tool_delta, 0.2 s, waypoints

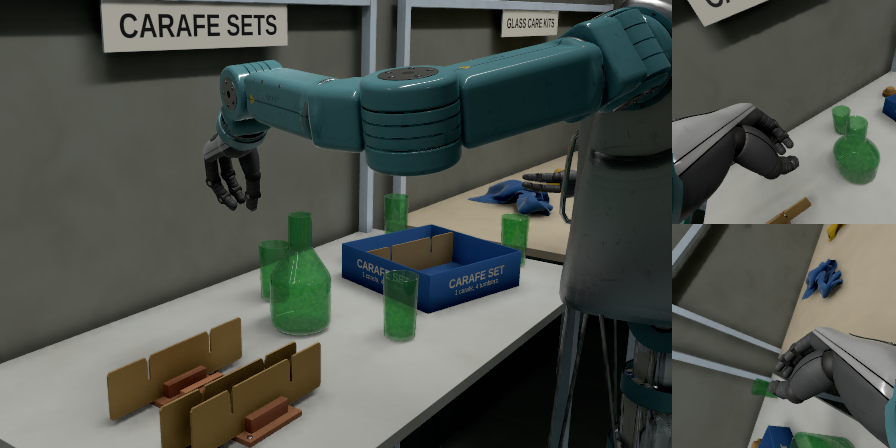R 424 337 1647, -99 -7 11, 8 36 93, 16, tips 15 31 124, 21 62 126, 4 63 126. L -132 257 1091, 18 93 31, 75 7 -65, 13, tips 15 -33 124, 21 -61 125, 4 -61 125. Base. Camera 506, 0 26 97, 100 -1 0

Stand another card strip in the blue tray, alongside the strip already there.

R500500500t500500500i500500500m500500500 L448505482501499498499t500499500i500500500m500500500 B500500500
